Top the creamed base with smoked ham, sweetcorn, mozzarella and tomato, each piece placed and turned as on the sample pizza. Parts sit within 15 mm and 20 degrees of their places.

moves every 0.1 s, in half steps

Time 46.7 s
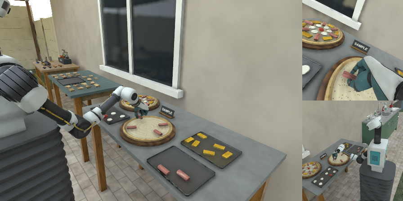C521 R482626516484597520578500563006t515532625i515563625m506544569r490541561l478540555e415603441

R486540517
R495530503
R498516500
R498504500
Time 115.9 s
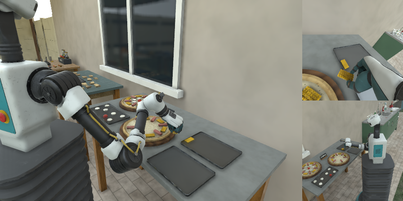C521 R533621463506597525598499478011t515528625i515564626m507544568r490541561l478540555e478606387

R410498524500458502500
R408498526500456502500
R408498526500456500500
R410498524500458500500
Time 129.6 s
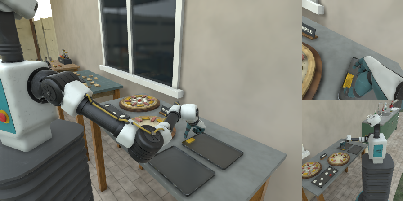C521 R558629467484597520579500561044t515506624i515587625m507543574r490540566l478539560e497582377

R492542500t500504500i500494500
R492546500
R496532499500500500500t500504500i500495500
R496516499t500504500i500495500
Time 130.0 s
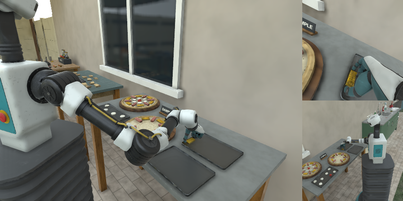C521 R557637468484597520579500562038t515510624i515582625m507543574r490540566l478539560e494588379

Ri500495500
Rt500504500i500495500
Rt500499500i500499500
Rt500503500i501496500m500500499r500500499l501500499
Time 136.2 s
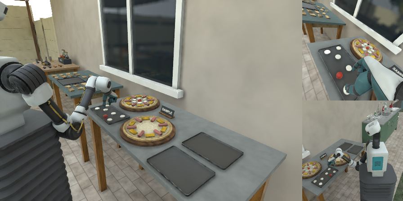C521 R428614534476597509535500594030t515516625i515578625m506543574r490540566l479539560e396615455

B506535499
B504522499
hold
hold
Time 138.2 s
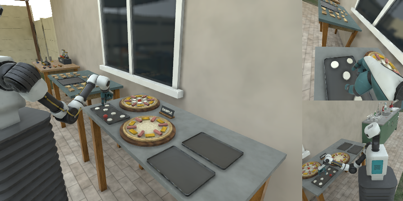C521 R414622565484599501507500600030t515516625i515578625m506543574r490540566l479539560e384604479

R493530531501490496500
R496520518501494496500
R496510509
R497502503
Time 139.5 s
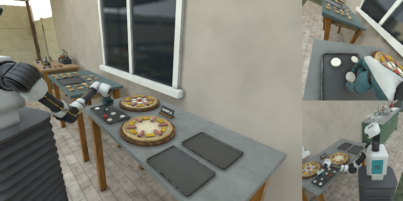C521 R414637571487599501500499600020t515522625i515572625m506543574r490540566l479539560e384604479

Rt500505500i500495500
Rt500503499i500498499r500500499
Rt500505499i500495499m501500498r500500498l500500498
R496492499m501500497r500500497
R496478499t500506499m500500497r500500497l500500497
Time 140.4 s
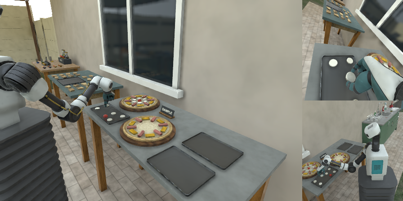C521 R418625567487599500498499600018t515524625i515570625m506543569r490541561l478540556e388603479

R576458421500488500500
R586478413500488500500
R586492413500488500500
R586496413498486500500
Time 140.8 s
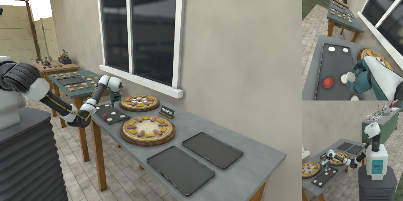C521 R435622550487599499490499600018t515524625i515570625m506543569r490541561l478540555e405606467

R584496413500486500500
R586496413500488500500
R588498412500488500500
R588496414500488502500
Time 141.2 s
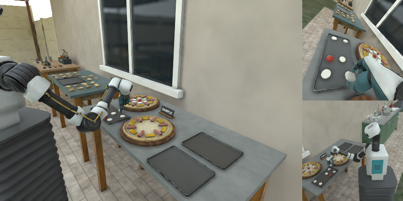C521 R450622535488599498482500598018t515524625i515570625m506543569r490541561l478540555e424602449

R588496414500488502500
R586496413500488500500
R584498413500488500500
R586496413500488500500
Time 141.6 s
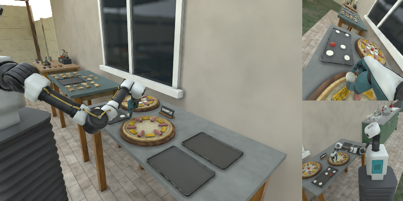C521 R468622518487599497474500597018t515524625i515570625m506543569r490541561l478540555e439591432

R586496413500488500500
R588496412500488500500
R586500411500488500500
R586502413500488500500
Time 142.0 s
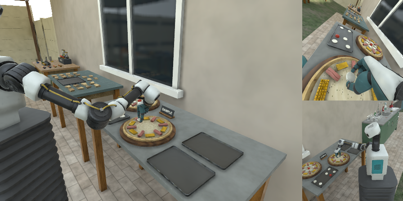C521 R488622498487599496465499594018t515524625i515570625m506543569r490541561l478540555e446580424

R577510423498488500500
R561522438498490500500
R536534459
R515542479499496498500
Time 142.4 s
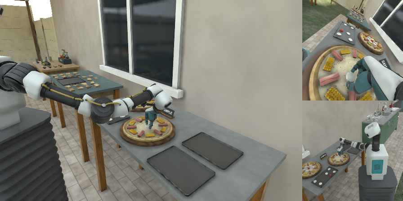C521 R499627487487599495460499592018t515524625i515570625m506543569r490541561l478540555e448576429

R502536490
R497524497
R497508497500500500500
R496502499
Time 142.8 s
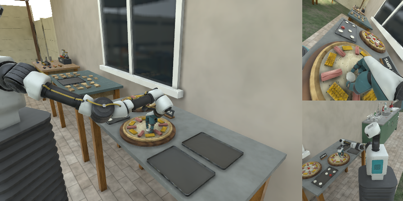C521 R500632486488599495459500591018t515524625i515570625m506543569r490541561l478540555e447577432

hold
hold
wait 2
R494496499
hold
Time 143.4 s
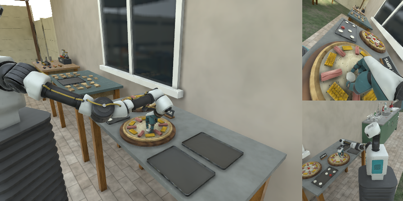C521 R500633486488599495459500591018t515524625i515570625m506543569r490541561l478540555e447577433

hold
Rt502505499l501500499
hold
hold
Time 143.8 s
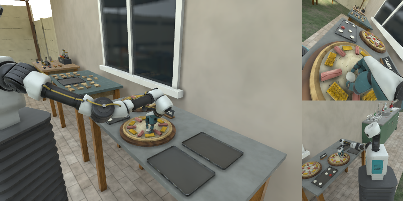C521 R500633486488599495459500591018t516524625i515570625m506543569r490541561l479540555e447577433

hold
hold
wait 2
Rt500503500i500497500
Rt500501500i500499500
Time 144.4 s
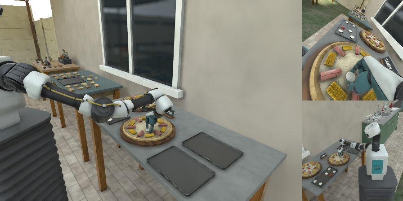C521 R500633486488599495459500591018t516524625i515571626m506543569r490541561l479540555e447577433

Rt500498500i500502500
R494492499t500496500i500504500
R494474501t500493500i500506500m500500501r500500501l500500501
R489456502500500498500i500504500m500500503r500500502l500500502
R473448512t499496500m500500504l500499504
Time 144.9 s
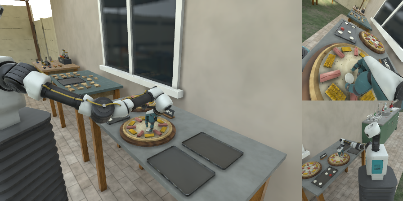C521 R499629487488599495459500591027t516518625i515576626m506543570r490541562l479540556e448577430

R449452525501498496500t499497500i500502500m500500504r500500502
R422464544503496497500r500500502l500500502
R403476554503496497500t500499500r500500502l500500501
R393488562503496497500r500500502
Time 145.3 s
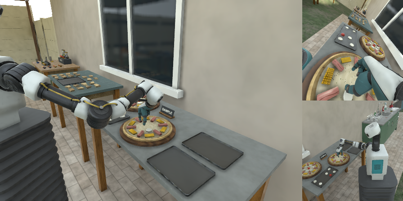C521 R487622494491599495457500591030t515515625i515578626m506543574r490541564l478539559e447577420

R391494563503496497500
R391496565503496495500
R391498563503496495500
R391498563503496495500
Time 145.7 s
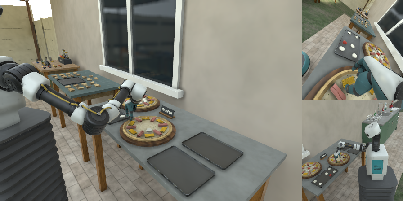C521 R466622507495600497455500589031t515515625i515578626m506543574r490541565l478539559e443585420

R393498564503494497500m500500501
R393502564503494497500
R395510564503496497500
R405518556503496495500
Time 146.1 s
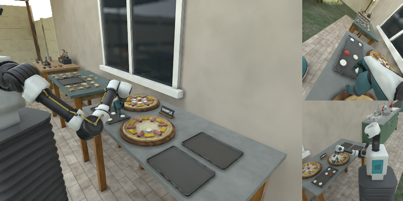C521 R448622518497600498452500588031t515515625i515578626m506543574r490541566l478539559e430601432

R422520546
R439522533503498497500
R453520524502498499500
R470514516
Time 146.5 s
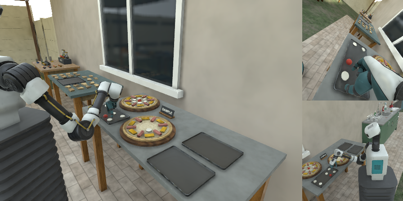C521 R433627528500600500451500587031t515515625i515578626m506543575r490541566l478539559e416610442

R484508509
R493502504
hold
hold
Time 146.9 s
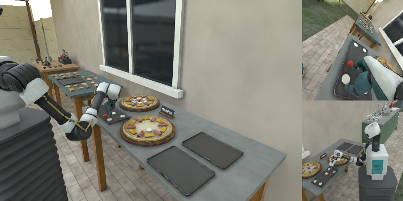C521 R431629529499600500450499587031t515515625i515578626m506543575r490541566l478539559e413611444

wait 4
R500496498
hold
hold
R496498499
hold
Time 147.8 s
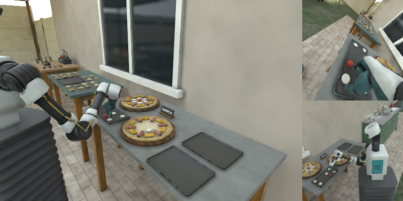C521 R431629529499600500450499587031t515515625i515578626m506543575r490541566l478539559e413611444

R496510499
R498532500
R498544500499500498500t500506500i500495500
R498540501
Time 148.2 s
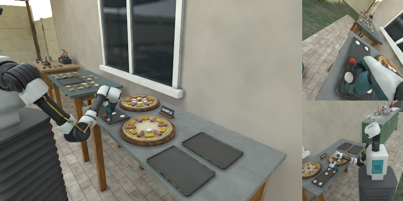C521 R431635529500600500450500587026t515518625i515575626m506543575r490541566l478539559e411612443

R496524501i500495500
Rt500505500i500495500
Rt500505500i500495500
R499500498t500505500i500494500
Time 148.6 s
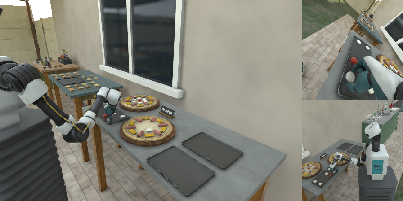C521 R431637529500600500450500587019t515523625i515572626m506543575r490541566l478539559e410613443

Rt500502499i500497499
R499498498t500505499i501494499m500500498r500500499l501500499
R499486498m500500497r500500497l501500498
R500468498t500505499m500500497l501500497
R512442494500498500500i500495499m500500497r500500497
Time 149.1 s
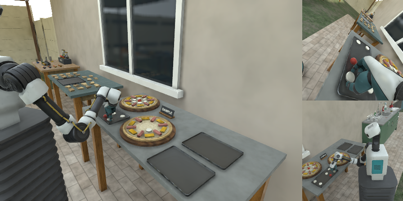C521 R431635529500600500450500587018t515524625i516570626m506543572r490541563l479539557e411613443

R528428486
R558430472500496500500m500500497l500501499
R583448460500492500500
R604468450500490500500
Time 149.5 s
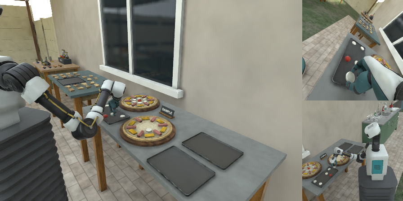C521 R441623524501600500448501585018t515524624i515570625m507543568r490541561l479540556e425604438

R611482448500490500500
R611492448500492500500
R608496449500492500500
R608500449500490500500
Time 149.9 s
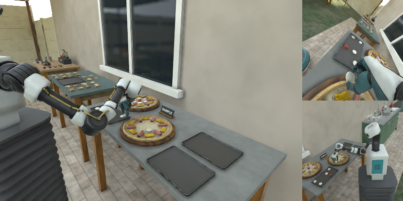C521 R463622514500600500442500582018t515524624i515570625m506543568r490541561l479540555e439591430

R606504451500490500500
R592516456500492500500
R572528465500494500500
R542538479
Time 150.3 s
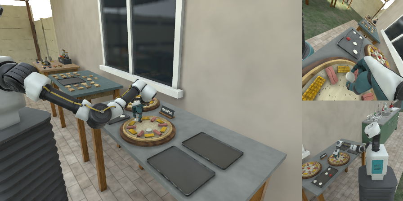C521 R482625505499600500438499578018t515524624i515570625m507543568r490541561l479540555e443584433

R517540490
R501530496
R496516499
R496506499
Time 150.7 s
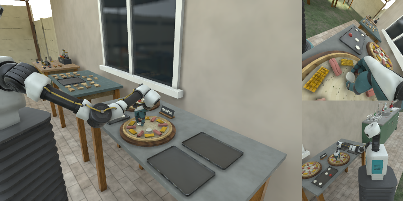C521 R485631504500600500437500578018t515524624i515570625m507543568r490541561l479540555e442586435

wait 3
Rt500503500i500498500
Rt500499500i500499500
Rt500498500i500502500
R496492499t500496500i500504500
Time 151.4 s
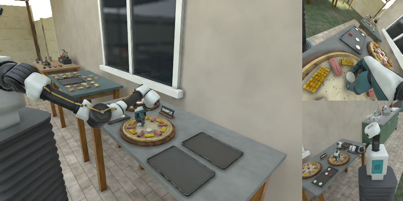C521 R485632504500600500437500578020t515522625i515571626m506543568r490541561l479540555e442586435

R496474499t500494500i500507500m500500502r500500501l500500501
R491456504500498498500i500505500m500500504r500500502l500500502
R468448521500494498500t500497500m500500504l500499503
R441452544502488499500t500498500i500502500m500500503r500500502
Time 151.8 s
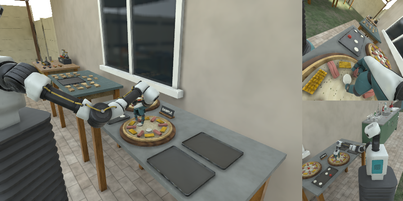C521 R483626505501600500436500577029t515517625i515577626m506543572r490541563l479540557e443585434

R418466561502484499500i500501500m500500502r500500502
R408478569502482499500m500500502r500500502l500500501
R405490573502482499500
R405494574503482497500
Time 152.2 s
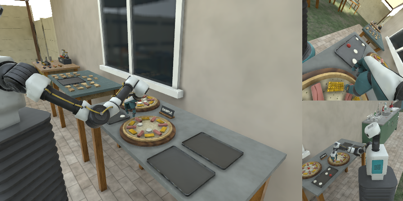C521 R467622518502600502428500569030t515516625i515578626m506543574r490541565l478539559e437591443

R405498573503482497500
R405496573503482497500
R405496573502482499500
R405496573504480499500
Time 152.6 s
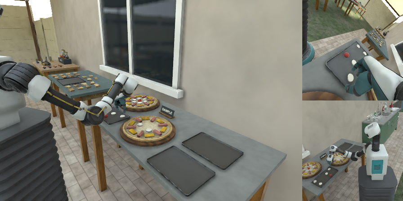C521 R449622533503600504420500560030t515516625i515578626m506543574r490541565l478539559e425597458

R405498573504480499500
R406498571505482497500
R408496571503482497500
R406496571502482499500
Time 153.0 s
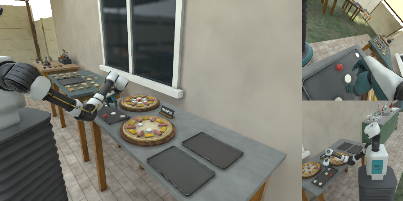C521 R433622546504600507414500550030t515516625i515578626m506543574r490541565l478539559e411598473

R405496573504482499500
R406498571505482497500
R408504571505482497500
R408510569504482499500
